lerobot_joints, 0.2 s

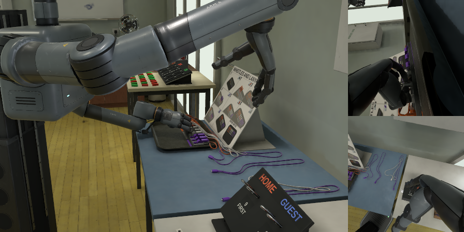R joints 79 49 -44 57 -88 107 -152, 589 -137 385, -62 24 -75, 78 15 -61, 96, tips 17 -13 122, 29 106 123, 6 107 125, -18 107 121. L joints -40 21 15 102 -44 21 10, 387 502 32, 68 54 -50, -71 67 -24, 2, tips 17 -31 107, 25 -56 109, 6 -44 68, -13 -41 61. Torso joints 657. Base. Camera 597 -975 558, -18 94 -30, 98 18 -1
{"right_j1.pos": 79.5, "right_j2.pos": 49.0, "right_j3.pos": -43.8, "right_j4.pos": 57.1, "right_j5.pos": -88.2, "right_j6.pos": 107.0, "right_j7.pos": -151.8, "right_grip.pos": 100, "right_thumb_x.pos": 16.8, "right_thumb_y.pos": -12.7, "right_thumb_z.pos": 121.9, "right_index_x.pos": 29.1, "right_index_y.pos": 106.0, "right_index_z.pos": 123.5, "right_middle_x.pos": 5.6, "right_middle_y.pos": 106.9, "right_middle_z.pos": 124.6, "right_ring_x.pos": -18.0, "right_ring_y.pos": 106.8, "right_ring_z.pos": 121.1, "left_j1.pos": -40.4, "left_j2.pos": 21.3, "left_j3.pos": 15.2, "left_j4.pos": 101.5, "left_j5.pos": -44.1, "left_j6.pos": 21.0, "left_j7.pos": 10.5, "left_grip.pos": 2, "left_thumb_x.pos": 17.0, "left_thumb_y.pos": -31.5, "left_thumb_z.pos": 107.5, "left_index_x.pos": 24.8, "left_index_y.pos": -56.4, "left_index_z.pos": 109.3, "left_middle_x.pos": 5.6, "left_middle_y.pos": -44.1, "left_middle_z.pos": 68.5, "left_ring_x.pos": -13.3, "left_ring_y.pos": -41.1, "left_ring_z.pos": 60.6, "t1.pos": 657.4, "forward.pos": 0.0, "left.pos": 0.0, "turn_left.pos": 0.0}

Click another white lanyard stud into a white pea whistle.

{"right_j1.pos": 79.5, "right_j2.pos": 49.1, "right_j3.pos": -43.7, "right_j4.pos": 57.1, "right_j5.pos": -88.2, "right_j6.pos": 107.0, "right_j7.pos": -151.8, "right_grip.pos": 100, "right_thumb_x.pos": 16.8, "right_thumb_y.pos": -12.6, "right_thumb_z.pos": 122.0, "right_index_x.pos": 29.1, "right_index_y.pos": 105.9, "right_index_z.pos": 123.5, "right_middle_x.pos": 5.6, "right_middle_y.pos": 106.9, "right_middle_z.pos": 124.6, "right_ring_x.pos": -18.0, "right_ring_y.pos": 106.8, "right_ring_z.pos": 121.1, "left_j1.pos": -41.0, "left_j2.pos": 20.7, "left_j3.pos": 15.6, "left_j4.pos": 102.4, "left_j5.pos": -44.0, "left_j6.pos": 21.4, "left_j7.pos": 10.1, "left_grip.pos": 9, "left_thumb_x.pos": 17.0, "left_thumb_y.pos": -26.5, "left_thumb_z.pos": 107.5, "left_index_x.pos": 25.8, "left_index_y.pos": -64.4, "left_index_z.pos": 109.4, "left_middle_x.pos": 5.6, "left_middle_y.pos": -44.1, "left_middle_z.pos": 70.5, "left_ring_x.pos": -13.3, "left_ring_y.pos": -41.1, "left_ring_z.pos": 62.6, "t1.pos": 657.4, "forward.pos": 0.0, "left.pos": 0.0, "turn_left.pos": 0.0}
